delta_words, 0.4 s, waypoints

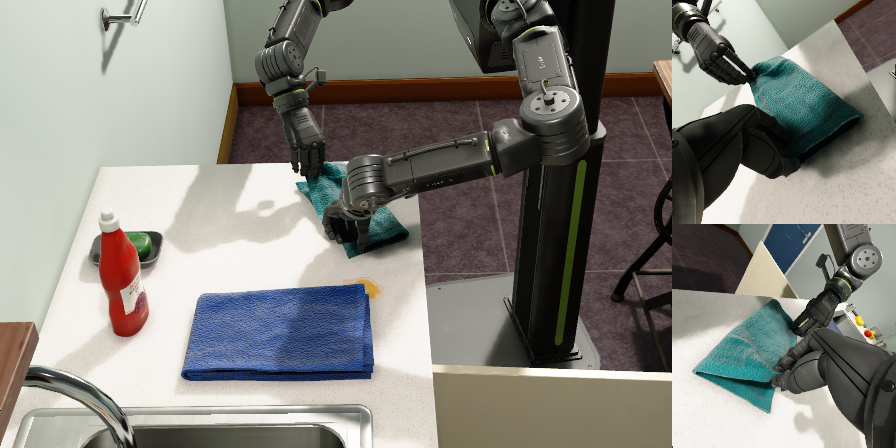R -81 1025 1505, 2 100 -3, 42 -4 -90, 1, tips 11 31 105, 18 45 106, 3 44 106, -10 38 103, -23 40 91. L -8 1063 1336, 3 100 -5, 43 -6 -90, 22, tips 13 -22 105, 17 -56 105, 3 -57 105, -11 -56 102, -23 -59 92. Camera 1990, -2 61 79, 100 4 0

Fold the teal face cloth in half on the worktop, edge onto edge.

R left 1 down 1 near 1 close 1t503520493i499489496m501495498r500500500l499501501 L left 2 down 2 away 4 tipaway 0 close 14t500492500i500508500m500507500r500508500l500509500
